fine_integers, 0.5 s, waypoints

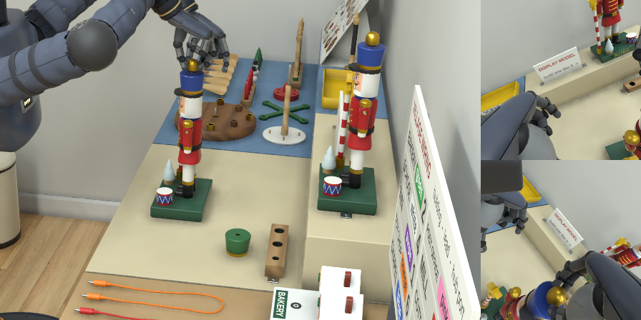R 503 25 365, 0 0 -100, 96 28 0, 20, tips 14 27 124, 24 63 125, 7 62 126, -10 43 56, -22 42 51. L 525 174 312, 1 -24 -97, -100 -4 0, 47, tips 15 -4 124, 15 -89 125, 6 -43 74, -10 -40 66, -22 -39 60. Base. Camera 668 -1728 953, -2 90 -42, 100 5 5
50333,2474,36518,-18850,-25132,79,2035,1355,2722,12415,2406,6312,12514,661,6203,12565,-996,4303,5617,-2209,4203,5103,52545,17420,31171,21311,-20529,2589,4701,1490,-411,12417,1464,-8910,12545,619,-4313,7383,-985,-4015,6615,-2153,-3882,5957,0,0,0

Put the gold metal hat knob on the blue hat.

50397,2390,36431,-28316,-13709,-21,564,1632,3884,12120,2292,5744,12353,642,5789,12356,-1006,4324,5615,-2141,4132,5141,52575,17468,31177,21310,-20526,2593,4700,1440,-394,12417,1473,-8978,12559,622,-4320,7351,-989,-4012,6626,-2151,-3933,5968,0,0,0
